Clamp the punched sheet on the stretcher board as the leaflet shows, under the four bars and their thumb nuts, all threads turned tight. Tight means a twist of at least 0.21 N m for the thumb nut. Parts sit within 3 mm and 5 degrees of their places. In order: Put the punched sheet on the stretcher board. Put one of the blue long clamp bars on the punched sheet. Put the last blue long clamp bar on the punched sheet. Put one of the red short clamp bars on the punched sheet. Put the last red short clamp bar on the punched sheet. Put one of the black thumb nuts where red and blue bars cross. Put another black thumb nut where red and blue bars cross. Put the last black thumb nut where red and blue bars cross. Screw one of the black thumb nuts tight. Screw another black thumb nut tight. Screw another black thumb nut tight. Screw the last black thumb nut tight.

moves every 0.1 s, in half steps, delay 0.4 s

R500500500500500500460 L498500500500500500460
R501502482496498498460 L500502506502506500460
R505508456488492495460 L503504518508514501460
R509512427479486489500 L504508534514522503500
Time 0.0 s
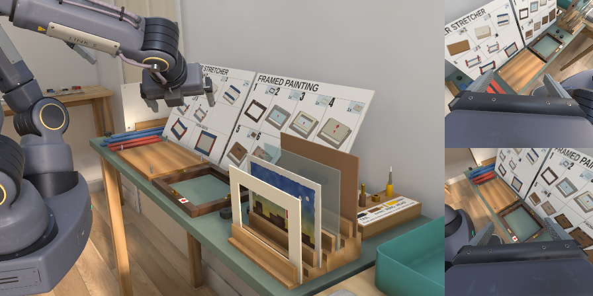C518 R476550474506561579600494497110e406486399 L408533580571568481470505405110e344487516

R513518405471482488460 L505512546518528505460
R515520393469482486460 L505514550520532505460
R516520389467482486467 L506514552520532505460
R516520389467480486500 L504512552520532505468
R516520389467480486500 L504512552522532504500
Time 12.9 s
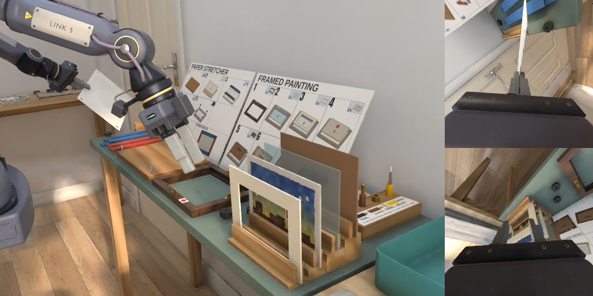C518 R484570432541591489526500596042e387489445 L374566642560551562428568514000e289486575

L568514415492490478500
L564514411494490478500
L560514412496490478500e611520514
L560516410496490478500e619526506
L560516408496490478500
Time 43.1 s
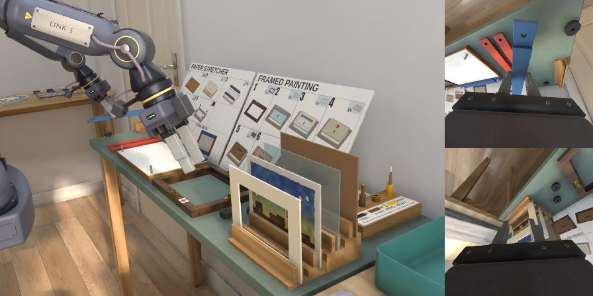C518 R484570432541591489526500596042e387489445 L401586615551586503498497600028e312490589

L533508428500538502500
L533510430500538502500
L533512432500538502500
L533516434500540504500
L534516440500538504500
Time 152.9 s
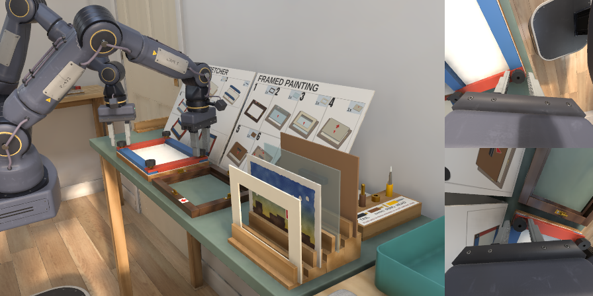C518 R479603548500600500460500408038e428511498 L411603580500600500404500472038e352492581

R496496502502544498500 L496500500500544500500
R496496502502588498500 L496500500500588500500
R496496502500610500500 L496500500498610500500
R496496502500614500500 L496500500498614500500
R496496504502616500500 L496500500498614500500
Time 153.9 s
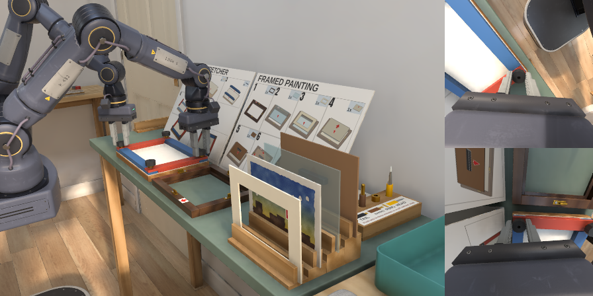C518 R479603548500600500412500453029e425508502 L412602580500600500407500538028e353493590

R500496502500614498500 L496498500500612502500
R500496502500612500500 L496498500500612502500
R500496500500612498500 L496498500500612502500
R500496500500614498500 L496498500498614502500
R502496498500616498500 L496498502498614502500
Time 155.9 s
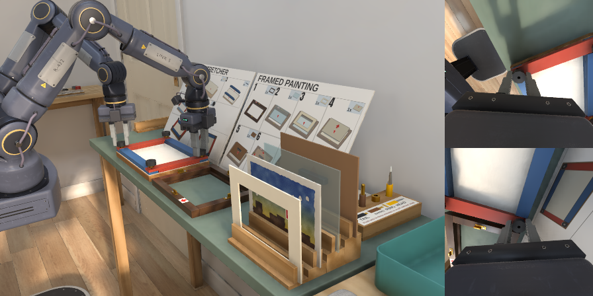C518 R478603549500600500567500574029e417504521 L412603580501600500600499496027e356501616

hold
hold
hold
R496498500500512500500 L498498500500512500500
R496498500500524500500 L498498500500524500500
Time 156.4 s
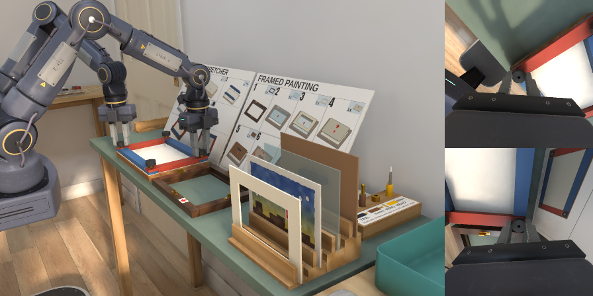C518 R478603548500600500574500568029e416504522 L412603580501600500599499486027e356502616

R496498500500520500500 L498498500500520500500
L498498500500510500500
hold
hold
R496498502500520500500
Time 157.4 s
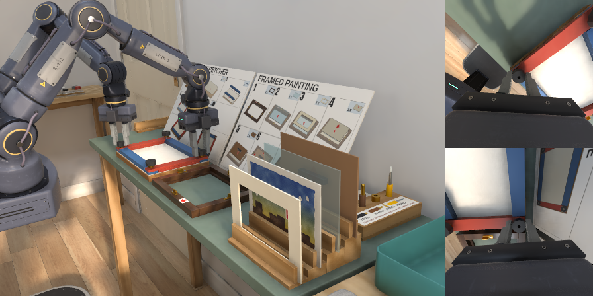C518 R478603549500600500587500549029e416504524 L412603580500600500597500476027e356502617

R498498498500504500500
R498498498500522500500
R498498498500542500500
R498498500500554500500
R498498500500556500500
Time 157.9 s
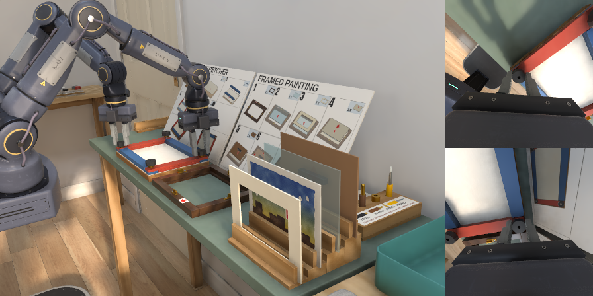C518 R478603549500600500590500543028e415504524 L412603580500600500597500476027e356502617

R498498500500556500500
R498498500500498500500 L498498500500500500500
hold
hold
hold
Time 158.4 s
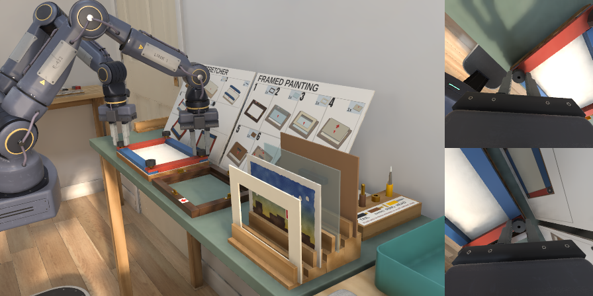C518 R478603549500600500600500502027e414504528 L412603580500600500597500476027e356502617

hold
R498498500500510500500
R498498500500522500500
R498498500500522500500
hold
hold
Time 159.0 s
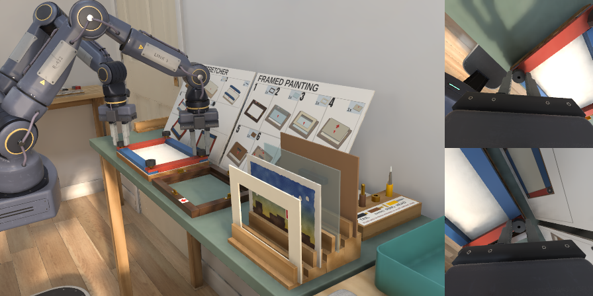C518 R478603549500600500600500510027e414504527 L412603580500600500597500476027e356502617

R498498498500504500513 L498498500500500500513
hold
hold
hold
hold
R498498500
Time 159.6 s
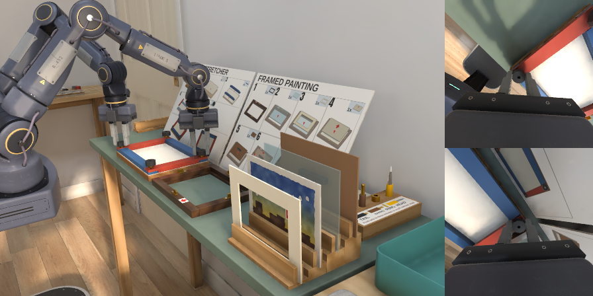C518 R478603549500600500600500501027e414504528 L412603580500600500597500476027e356502617

R498496500 L498498498
R498484500 L498486498
R496468500500498500500 L500470502500498500500
R490454495500486498500 L515448511500492500500
R479448487500474498500 L534438524500484500500
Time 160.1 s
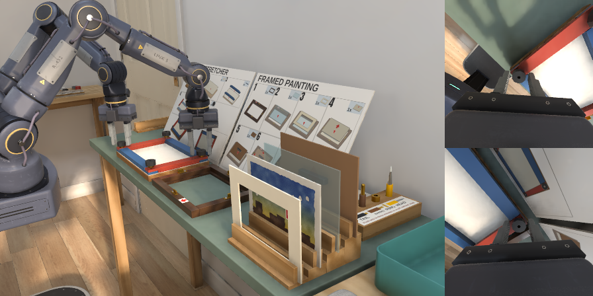C518 R478603548500600500600500500040e414504528 L412602580500600500597500476040e356502617

R469452480500466500500 L559442538500476500500
R460464475500462500500 L576462551500472500500
R456476471500460500500 L586486556500472500500
R450482469500460500500 L588502558500472500500
R448488466498460500500 L584522556502470500500
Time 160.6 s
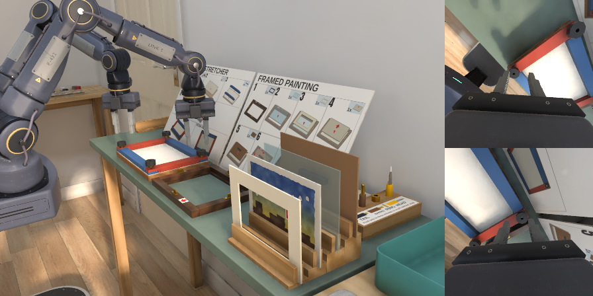C518 R475593546500600500599500515040e409498522 L419590585500600500599500486040e354501617

R444492466498460500500 L576538551502470500500
R446498466500460500500 L552538534502478498500
R446502466500460502500 L529530520500486498500
R446508466500460500500 L513516509
R450516467498462500500
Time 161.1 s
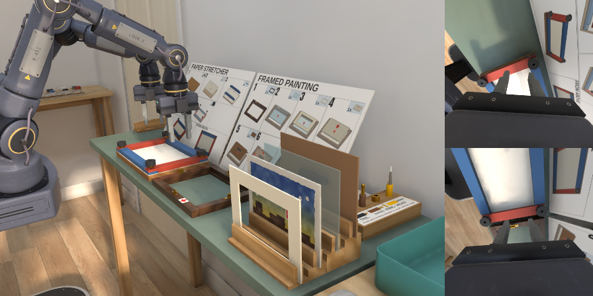C518 R462589538501600500587499550040e400490510 L441593599499600500599501512040e368512617

R454522471498460500500
R460526475500462500500
R469526480500468500500
R477522486500474500500
R488512495
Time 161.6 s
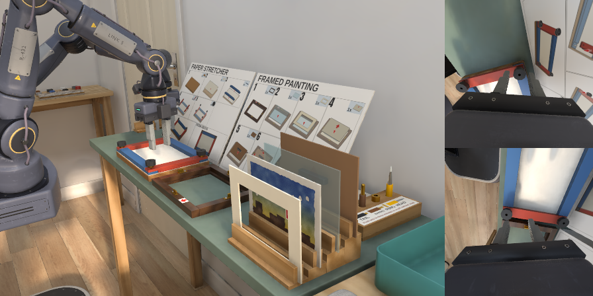C518 R449592530501600500563500578040e394487499 L445597602500600500598500519040e371516617

R496504498500496500500
hold
hold
R498504500 L498504500
R498510500 L498512500
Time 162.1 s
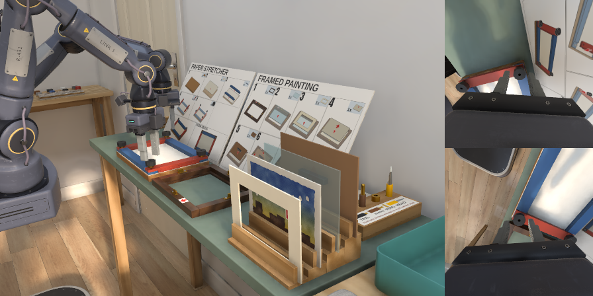C518 R445597527501600500548500588040e393487496 L445597602500600500598500518040e371516617

R496518500 L498520500
R496522500 L498522498
R496520500 L500520498
R498514502500492500500 L500516500502492500500
R498508502500456502500 L498508500502454500500
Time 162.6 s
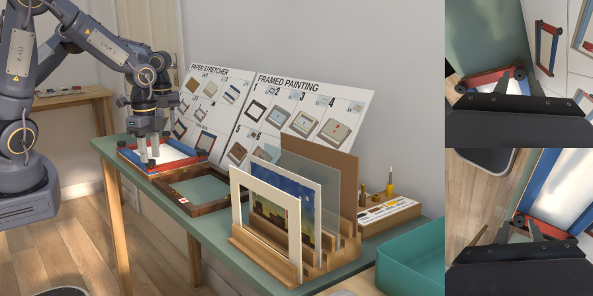C518 R445599527500600500548500588040e395487498 L445599602500600500598500518040e372517617

R498502500500416500500 L498502500500412498500
R498498498500396500500 L498498498500390498500
R496498500500390500500 L498498500500386500500
R498498500500388500500 L498498500500384500500
R498498500500388500500 L498498500500384500500
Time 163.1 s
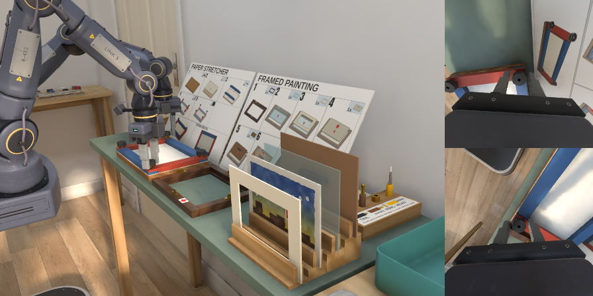C518 R444603527500600500519500598040e398488498 L446603602500600500588500548040e373517615

R498498500500388500500 L496498500500382500500
R498498500500390500500 L498498500500384500500
R498498500500388500500 L498498500500384500500
R498498500500388500500 L498500500500384500500
R498498500500390500500 L498500500502386500500
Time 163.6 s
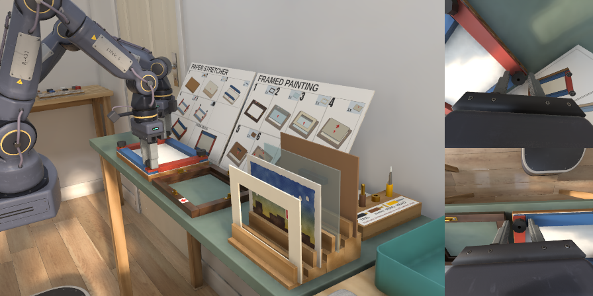C518 R444603527500600500428500570040e399489493 L446603602500600500503500600040e373514608

R498498500500388500500 L498498500502384500500
R498500500500388500500 L498498500500384498500
R498500500502390500500 L498498500500384498500
R498498500502390500500 L496498500500384500500
R498498500500388500500 L498498498500384500500e504500474
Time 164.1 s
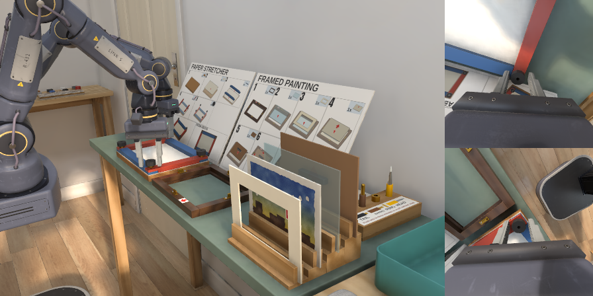C518 R444603527499600499403499477040e401491489 L446603602500600501416499554040e374512599

R498498500500390500500 L498498500500386500500
R498498500500394500460 L498500502500390500460
R498498500500416500500 L498500500502412500500
R498498500500444498500 L498498500502444498500
R498498500500472500500 L498498500500472498500
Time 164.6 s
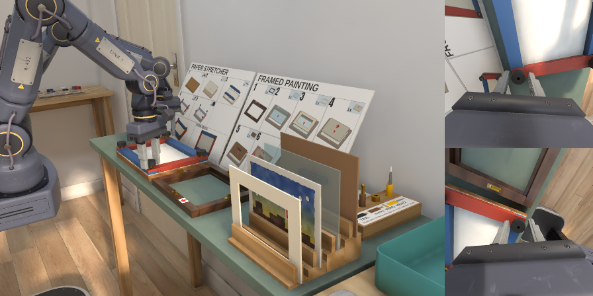C518 R444603527499600500466499406040e403492486 L446603602500600500411500455040e375511592

R496498500500498500500 L496498502500496500500
R496498498500544500500 L496498500500544500500
R496498498500586500500 L496498500500586500500
R496498498500610500500 L498498502500610500500
R496498498500614500500 L498498500500612500500
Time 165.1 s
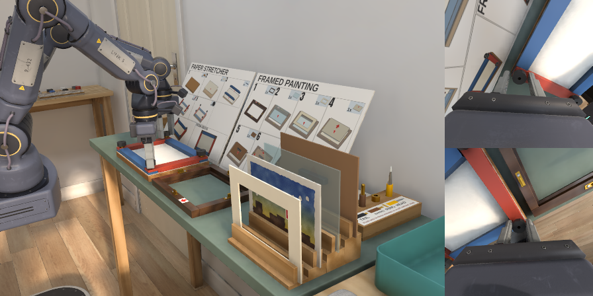C518 R445603527500600500509500400029e404493484 L446603602500600500440500420031e375511588

R496498500500616500500 L496498500500614500500
R496498500500614500500 L496498500500614500500
R498498500500614500500 L496498500500614500500
R498498500500612500500 L496498500500610502500
R498498500500614500500 L496498500500612502500
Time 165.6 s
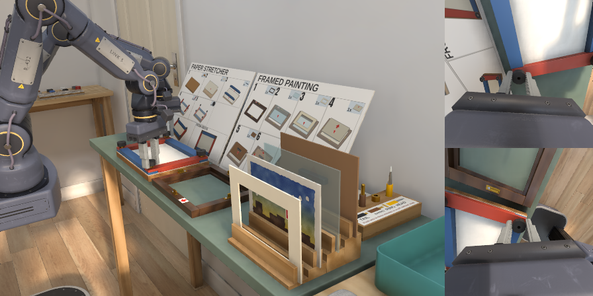C518 R444603527500600500428500430029e402491487 L446603602500600501400500497027e375511595

R498498500500612500500 L496498500500612502500
R498498500500610500500 L496498500500612502500
R498498500498612500500 L496498500500612502500
R500498500498614500500e492496525 L496498502500614502500
R500498500500614500500 L496498502500614502500
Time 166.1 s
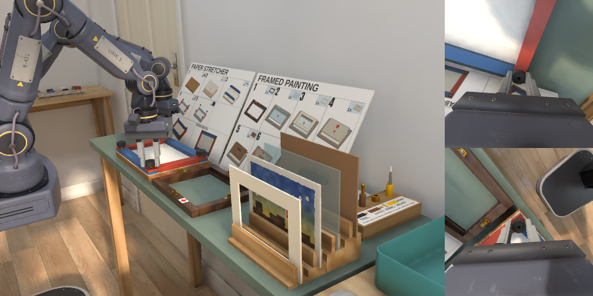C518 R444603527500600500403500524029e401490490 L446603601501600500444500583027e374512603

R500498500500614498500 L496498504500614502500
R500498500498612498500 L496498504500612502500
R500498498498612500500 L496496504502612500500
R500498498500612500500 L496496504502612500500
R498498498498612498500 L496496506502610502500
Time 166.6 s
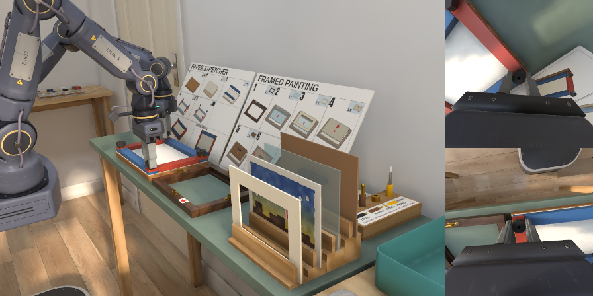C518 R444603527500600500469500595029e398489495 L446603601501600500541500591027e373515611

R498498496498614500500 L498496506502612500500
R498498496500610500500 L498496506502610500500
R498498496498614500500 L498496506502614500500
R498498496498614500500 L498496506502612500500
R498498494498614500500 L498496506502612500500
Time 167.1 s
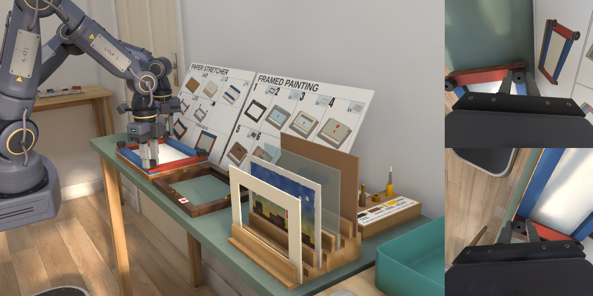C518 R444603527500600500564500577029e396488501 L445603601500600500599500514027e373518617

R498498494498612500500 L498496506500612500500
R496498494498608500510 L498496504500608500511
R496498494498586500509 L498496504502586500500e501518520
R496496494498558500500 L498496504502558500500
R498496496498530500500 L498498500500530500500
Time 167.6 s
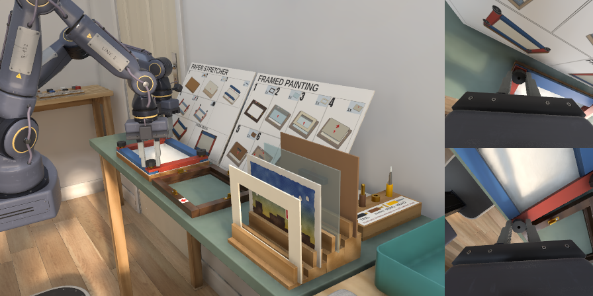C518 R445603527500600501599500487029e394487508 L445603601500600500565500424027e373522622

R498500500
hold
hold
hold
L498498500
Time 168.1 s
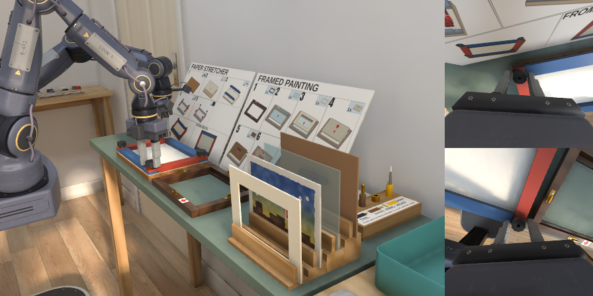C518 R444603527500600500583500444038e392487514 L445603602500600500523500403038e373525625

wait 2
R498498500500456500500 L498498500500454500500
R498498500500410500500 L498498500500410500500
R498498498500388500500 L498498498500388500500
R498498498500390500500 L498498498500390498500
R498498500500388502500 L498498500500388498500
R498498500500388502500 L498498500500388500500
